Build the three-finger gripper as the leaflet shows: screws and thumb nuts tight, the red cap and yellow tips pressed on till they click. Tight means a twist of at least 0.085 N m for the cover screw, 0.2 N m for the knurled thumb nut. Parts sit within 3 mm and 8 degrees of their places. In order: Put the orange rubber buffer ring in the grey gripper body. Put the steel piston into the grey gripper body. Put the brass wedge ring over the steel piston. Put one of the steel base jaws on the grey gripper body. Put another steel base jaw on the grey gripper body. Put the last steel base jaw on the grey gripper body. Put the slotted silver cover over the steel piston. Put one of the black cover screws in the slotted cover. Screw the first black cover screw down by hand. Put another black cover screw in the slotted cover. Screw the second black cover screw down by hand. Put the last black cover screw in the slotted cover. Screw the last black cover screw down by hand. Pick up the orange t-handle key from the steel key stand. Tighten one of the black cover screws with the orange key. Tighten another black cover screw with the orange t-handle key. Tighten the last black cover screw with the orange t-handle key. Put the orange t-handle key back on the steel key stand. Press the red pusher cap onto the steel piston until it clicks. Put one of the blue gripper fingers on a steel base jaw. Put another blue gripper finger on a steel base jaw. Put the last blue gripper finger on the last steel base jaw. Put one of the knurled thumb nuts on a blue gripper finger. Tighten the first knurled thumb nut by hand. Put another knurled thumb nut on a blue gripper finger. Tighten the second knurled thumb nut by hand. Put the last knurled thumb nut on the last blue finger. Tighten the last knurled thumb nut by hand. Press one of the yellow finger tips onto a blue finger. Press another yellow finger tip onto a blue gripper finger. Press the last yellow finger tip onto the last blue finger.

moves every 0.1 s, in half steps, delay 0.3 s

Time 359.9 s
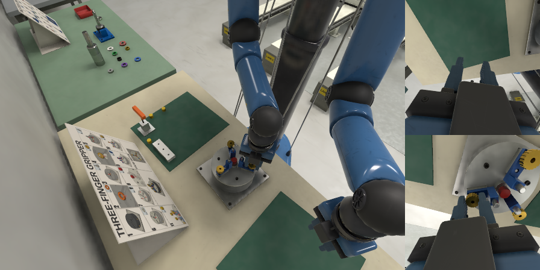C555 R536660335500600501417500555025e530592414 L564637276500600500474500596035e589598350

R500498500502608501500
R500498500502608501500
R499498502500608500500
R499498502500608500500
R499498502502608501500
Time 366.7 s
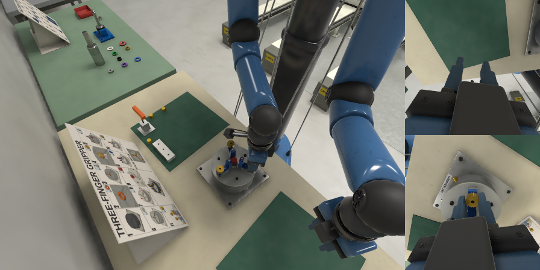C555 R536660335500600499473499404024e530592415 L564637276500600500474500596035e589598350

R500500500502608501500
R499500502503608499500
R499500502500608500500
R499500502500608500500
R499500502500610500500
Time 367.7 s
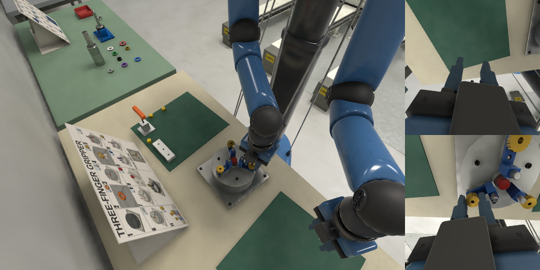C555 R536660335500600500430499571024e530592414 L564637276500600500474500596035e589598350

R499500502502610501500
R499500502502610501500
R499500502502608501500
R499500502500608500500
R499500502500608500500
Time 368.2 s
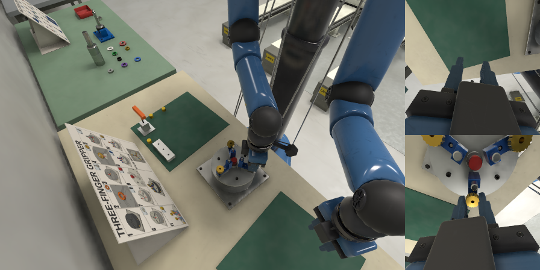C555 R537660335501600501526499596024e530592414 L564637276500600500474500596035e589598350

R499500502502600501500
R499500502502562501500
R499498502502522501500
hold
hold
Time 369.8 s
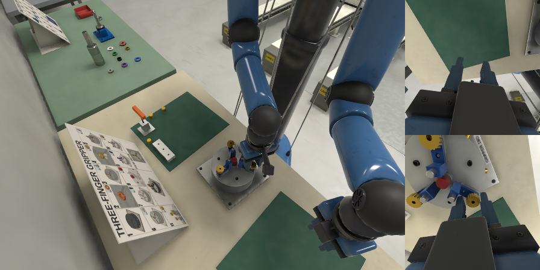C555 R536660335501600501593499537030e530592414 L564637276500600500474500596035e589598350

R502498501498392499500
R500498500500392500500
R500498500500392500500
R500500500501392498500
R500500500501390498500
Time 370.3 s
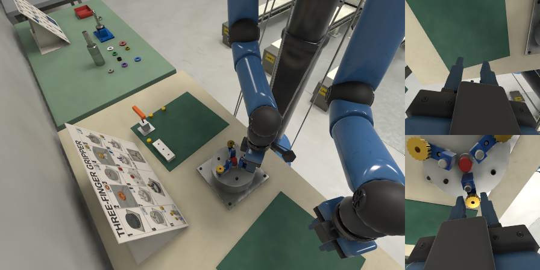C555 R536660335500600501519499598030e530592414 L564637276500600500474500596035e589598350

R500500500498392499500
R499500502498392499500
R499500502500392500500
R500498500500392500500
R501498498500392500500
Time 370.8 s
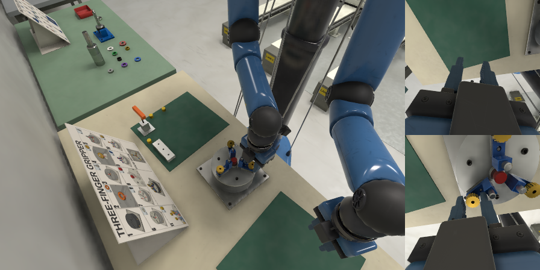C555 R536660335500600501432500573030e530592414 L564637276500600500474500596035e589598350

R500500500498392499500
R502500501498392499500
R500500500500392500500
R500498500500392500500
R500500500498392499500
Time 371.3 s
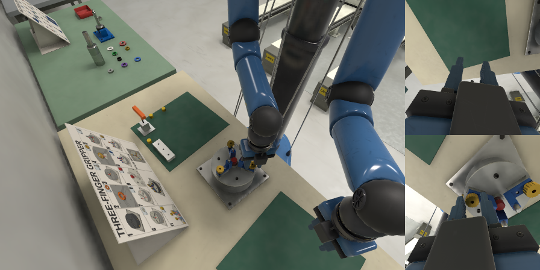C555 R536660335500600500405500469030e530592414 L564637276500600500474500596035e589598350

R500500500498390499500
R499500502500390500500
R499498502500392500500
R500498500498392499500
R500500500498392499500
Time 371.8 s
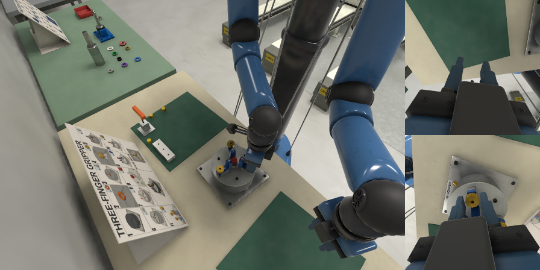C555 R536660335501600500470500405030e530592414 L564637276500600500474500596035e589598350

R502500501500392500500
R502500501500392500500
R500500500498392499500
R500500500498398499500
R500498500500438500500
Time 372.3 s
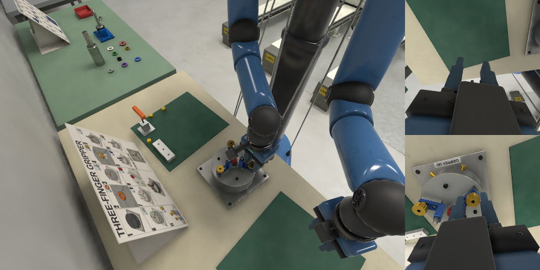C555 R536660335501600500567500426030e530592414 L564637276500600500474500596035e589598350

R500498500500480500500
hold
R499500502500500500485
hold
R500502500
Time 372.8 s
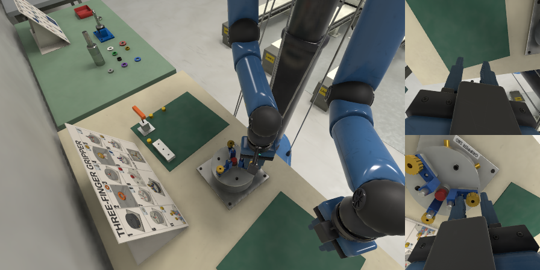C555 R536660335501600500599499486030e530592414 L564637276500600500474500596035e589598350

hold
R500502500500508500500
R500502500500546500500
R500502500500588500500
R500502500500606500500
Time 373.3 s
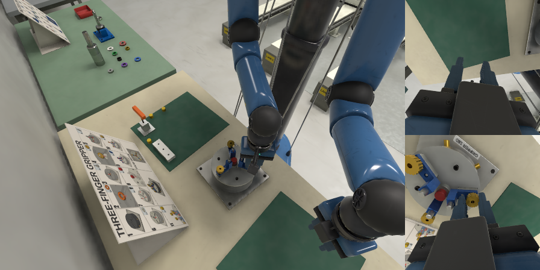C555 R536660335501600500599499485024e530592414 L564637276500600500474500596035e589598350

R499502502502608501500
R499502502502608501500
R499502502502610501500
R499502502502610501500
R499502502502610501500
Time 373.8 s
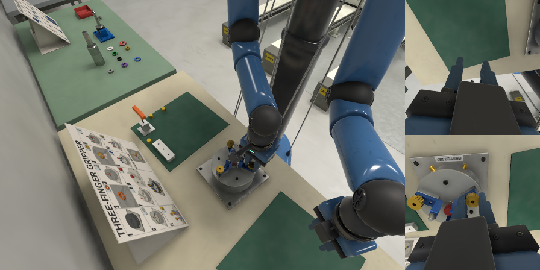C555 R536660335501600500562499422024e530592414 L564637276500600500474500596035e589598350

R499502502502608501500
R499502502502608501500
R499502502502610501500
R499502502502610501500
R499500502502608501500
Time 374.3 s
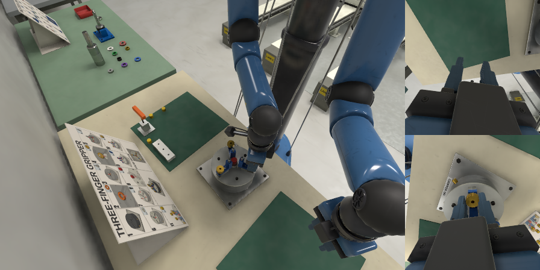C555 R536660335500600499463500407024e530592414 L564637276500600500474500596035e589598350

R499500502502608501500
R499500502503608499500
R499500502501608498500
R499500502500610500500
R499500502500610500500
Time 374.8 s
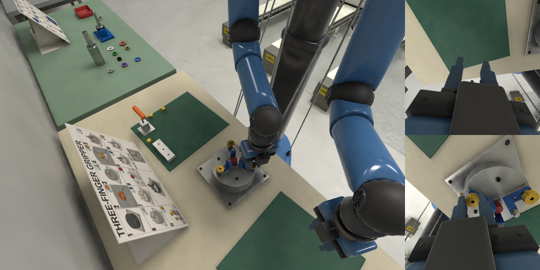C555 R536660335499600500401499485024e530592414 L564637276500600500474500596035e589598350

R499500502502608501500
R500500500502608501500
R500500500500608500500
R499500502500608500500
R499500502500608500500
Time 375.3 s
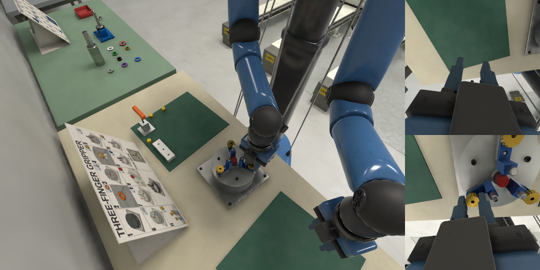C555 R536660335500600501437499578024e530592414 L564637276500600500474500596035e589598350

R499500502502610501500
R500500500502610501500
R500500500502608501500
R499500502502608501500
R499500502500600500500
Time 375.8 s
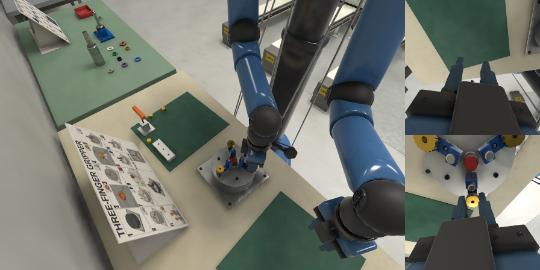C555 R536660335501600501536499593024e530592414 L564637276500600500474500596035e589598350

R499500502500562500500
R499500502502522501500
hold
hold
R500500500500500500514
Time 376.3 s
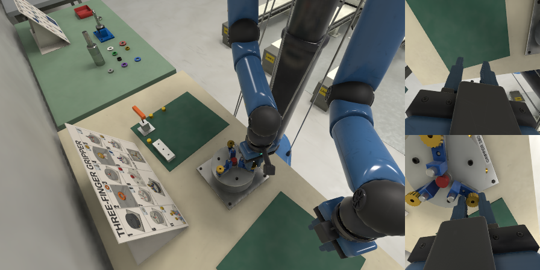C555 R536660335501600500595499531024e530592414 L564637276500600500474500596035e589598350

R500500500500500500506
hold
hold
R500500500500492500500
R500498500500456500500
R500498500500416500500
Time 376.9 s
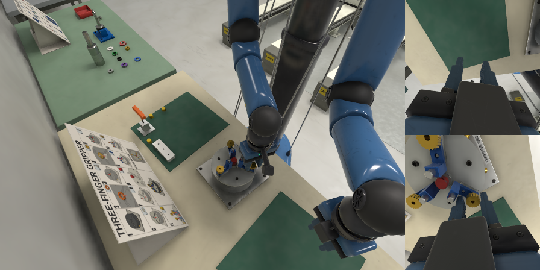C555 R536661335501600501596499529030e530592414 L564637276500600500474500596035e589598350

R500500500498400499500
R501500503498396499500
R499500502500396500500
R500498500500396500500
R500498500500398500500
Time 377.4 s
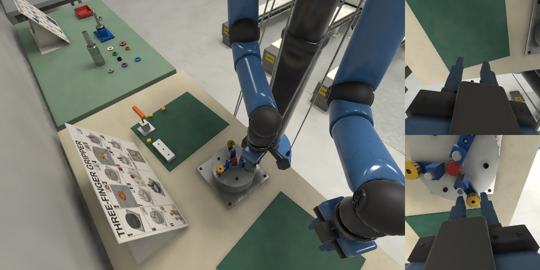C555 R536661335501600500551499586030e530592414 L564637276500600500474500596035e589598350

R500500500500398500500
R500500500501396498500
R500500500501396498500
R500500500500396500500
R500498500498396499500
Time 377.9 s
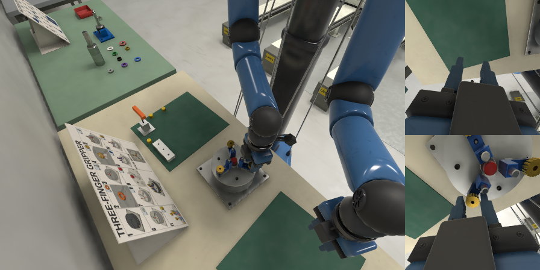C555 R536661335500600501465499594030e530592414 L564637276500600500474500596035e589598350

R500498500498396499500
R499500502500396500500
R502500501500398500500
R500500500500404500500
R500500500500440500500
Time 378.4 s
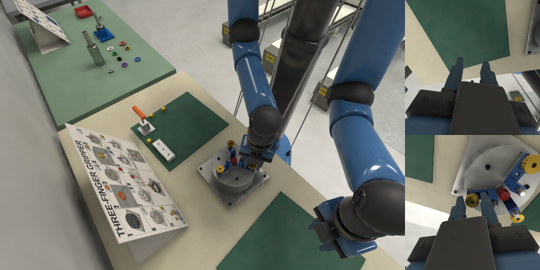C555 R536660335500600500402500521030e530592414 L564637276500600500474500596035e589598350

hold
hold
R500500500500500500485
hold
hold
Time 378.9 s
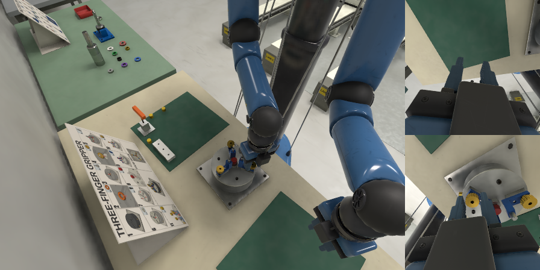C555 R536661335500600501406500466030e530592414 L564637276500600500474500596035e589598350

R499500502
R499500502500508500500
R499500502500540500500
R499500502500574500500
R499500502500590500500
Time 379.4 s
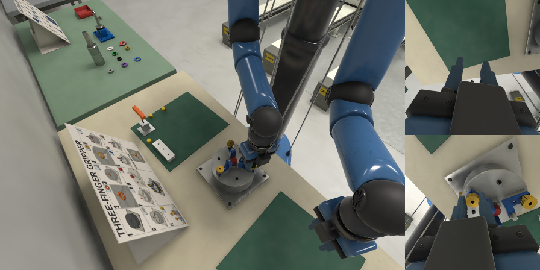C555 R536661335500600500406500467025e530592414 L564637276500600500474500596035e589598350

R499500502502594501500
R500500500502594501500
R500500500500594500500
R499500502500594500500
R499500502500594500500
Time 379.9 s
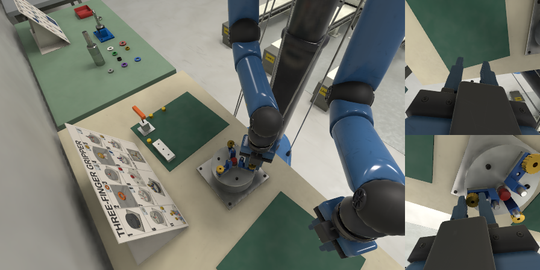C555 R536661335500600501408499539024e530592414 L564637276500600500474500596035e589598350

R499500502500592500500
R499500502502592501500
R499500502502594501500
R499500502502588501500
R499500502500554500500
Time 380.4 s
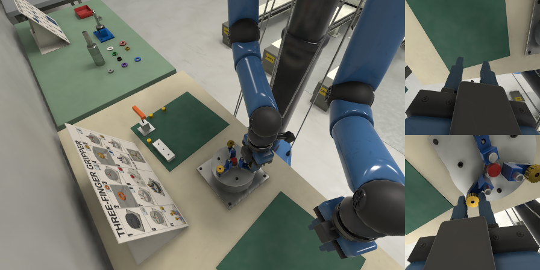C555 R536661335501600501473500596024e530592414 L564637276500600500474500596035e589598350

hold
hold
R499500502502502501500
hold
hold
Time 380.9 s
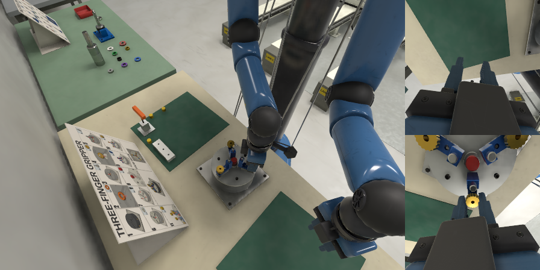C555 R536661335501600500523499597024e530592414 L564637276500600500474500596035e589598350

R499500502500530500500
R499500502500558500500
R499500502502568501500
R500500500502570501500
R502500501500570500500
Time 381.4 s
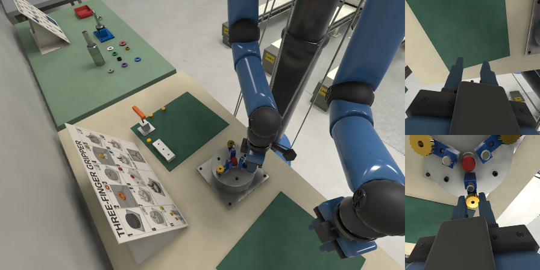C555 R536661335501600500538499593024e530592414 L564637276500600500474500596035e589598350

R502498501500566500514
R500498500500542500505
hold
hold
R500496500
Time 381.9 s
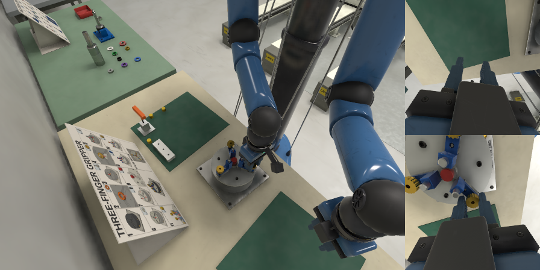C555 R536661335501600501585499553025e530592414 L564637276500600500474500596035e589598350

R500476500
R497452501
R480436510502498501500
R457436519504498501506
R432466529505498504500
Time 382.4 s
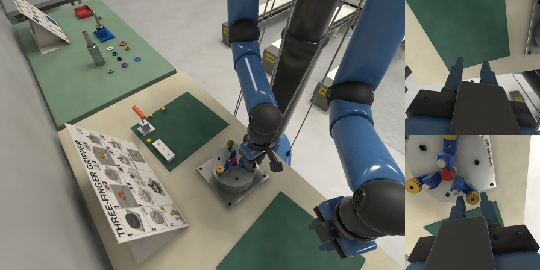C555 R536657335501600500585499552030e530592414 L564637276500600500474500596035e589598350

R414502537507496505500
R407522541509494505500
R405528540507494505500
R406530538507496505500
R407528539507496505500
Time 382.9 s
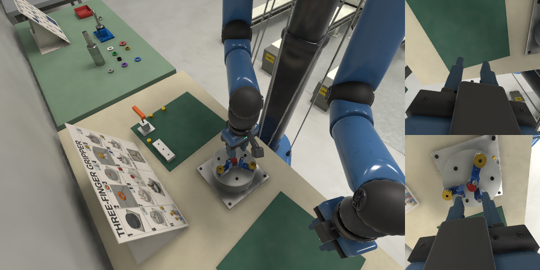C555 R517649343498600505584499555036e524595420 L564637276500600500474500596035e589598350

R409528540506494506500
R409528540506494506500
R407528539507496505500
R407528539507496505500
R407528539506494506500
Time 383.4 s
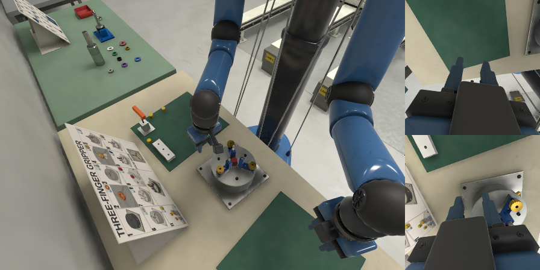C555 R494657353494599510581499559036e518597424 L564637276500600500474500596035e589598350

R407528539506494506500
R407528539504496506500
R407526539504496506500
R407526539506496506500
R410528538506494506500
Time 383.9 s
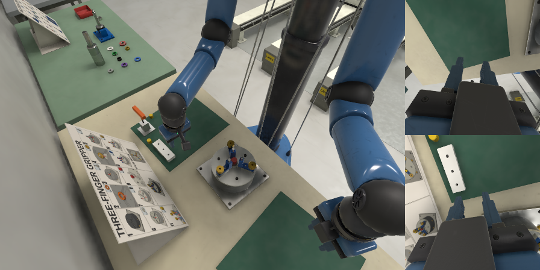C555 R468665364489598516578498562036e510597426 L564637276500600500474500596035e589598350

R415530535504494506500
R425534532504496506500
R449536524
R474534514
R491526507
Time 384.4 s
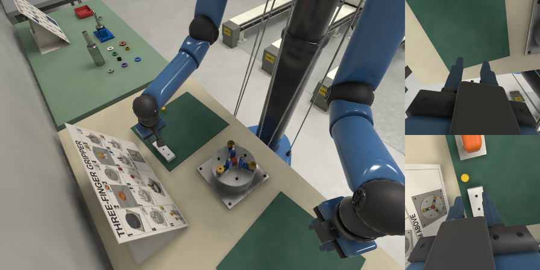C555 R443673375484597521576499566036e499593425 L564637276500600500474500596035e589598350

R497516503
hold
hold
R502500501
hold
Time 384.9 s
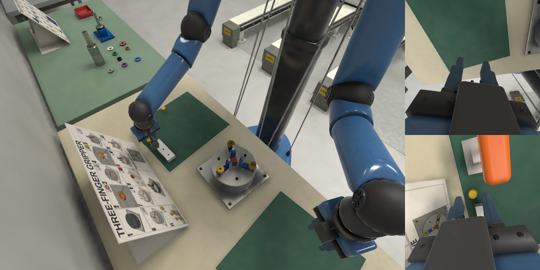C555 R437681378483596521575499566036e493589421 L564637276500600500474500596035e589598350

hold
hold
R501500498
hold
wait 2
R498514506499500502500
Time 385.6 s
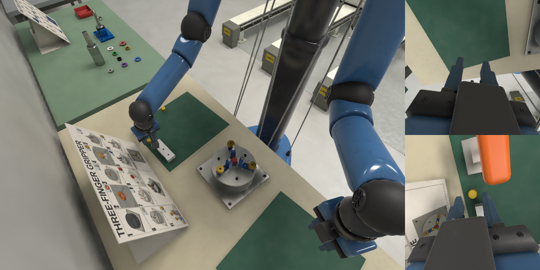C555 R438681378483596521575499566036e493589421 L564637276500600500474500596035e589598350

R496526511
R495526509
R494518504
R497510501
R499504502
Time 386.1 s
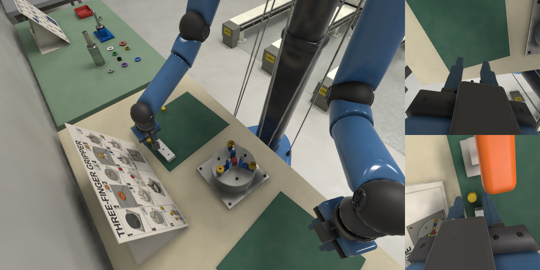C555 R437685379482596521575500566036e492588420 L564637276500600500474500596035e589598350

R499502502
R501504503500500500472
hold
hold
hold
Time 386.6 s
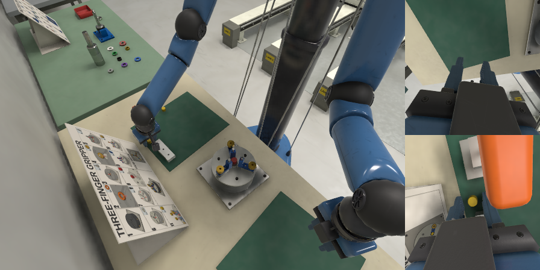C555 R436687380482596521575500566036e489585418 L564637276500600500474500596035e589598350

hold
hold
hold
hold
hold
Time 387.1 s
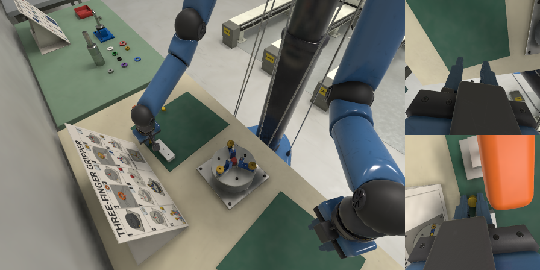C555 R436687380482596521575500566017e489585418 L564637276500600500474500596035e589598350

hold
R504478495
R512456490
R536444483
R559440472
R576446466
R588456461
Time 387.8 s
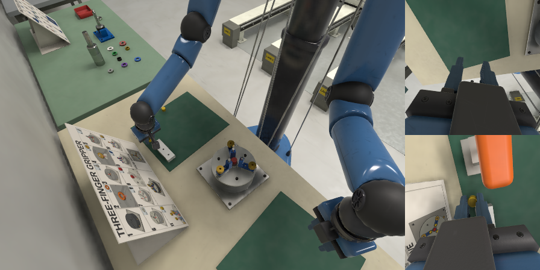C555 R438681378482596521575500566017e493589421 L564637276500600500474500596035e589598350

R593462459
R593464459
R593464461
R593464461
R593462461
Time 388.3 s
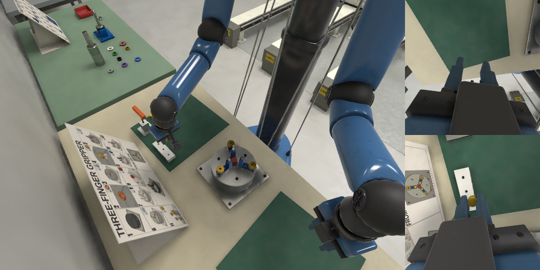C555 R461668368481596521575501566017e506596426 L564637276500600500474500596035e589598350

R593462461
R591462460
R591462458
R591464460
R591464460
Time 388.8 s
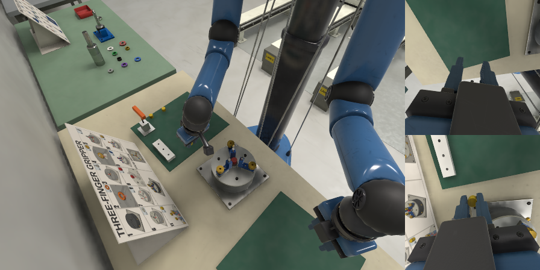C555 R486658357481596521575500566017e516596423 L564637276500600500474500596035e589598350

R593462461
R591462460
R588466461
R580472465
R556498475
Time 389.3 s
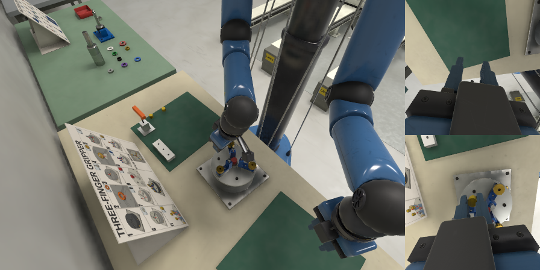C555 R512647345481596521575500566017e524592414 L564637276500600500474500596035e589598350

R530522487
R512526496
R503516499
R500510500
R500506500
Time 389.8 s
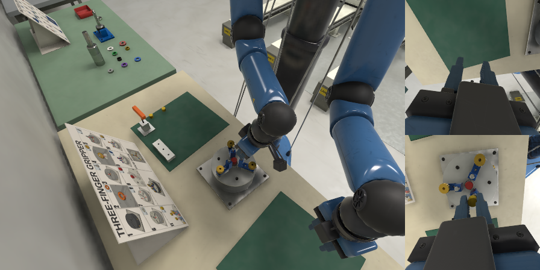C555 R527646339481596521575500566017e531586406 L564637276500600500474500596035e589598350

R500502500
R499502502
hold
hold
hold
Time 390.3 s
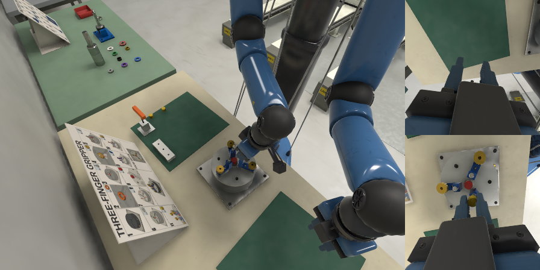C555 R528648338482596521575500566017e531586406 L564637276500600500474500596035e589598350

hold
R502510501
R502520501
R502518501
R500510500
R500508500
R500510500
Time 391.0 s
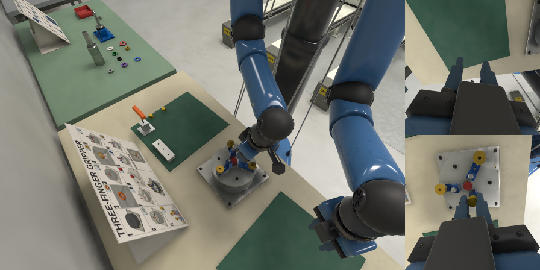C555 R528651339482596521575500566017e532586406 L564637276500600500474500596035e589598350

R500514500
R499520502
R499524502
R497522501
R499520504
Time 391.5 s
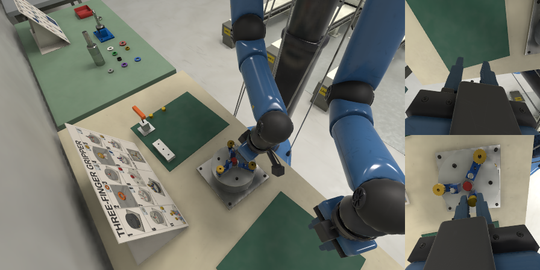C555 R528653339481596521575500566017e532585404 L564636277500600500474500596035e589598350

R499518504
R499518504
hold
hold
hold
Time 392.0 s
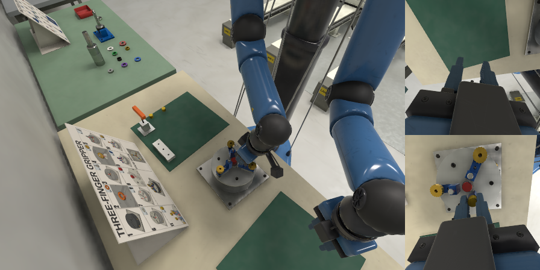C555 R528655339481596521575500566017e532585404 L564636277500600500474500596035e589598350

R499508502
R499502502
R499498502
R500496500
hold
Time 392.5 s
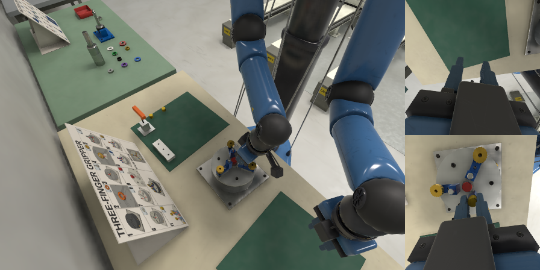C555 R528655339481596521575500566017e532585405 L564637277500600500474500596035e589598350

R501496503
hold
hold
R500498500
R500498500500500500515
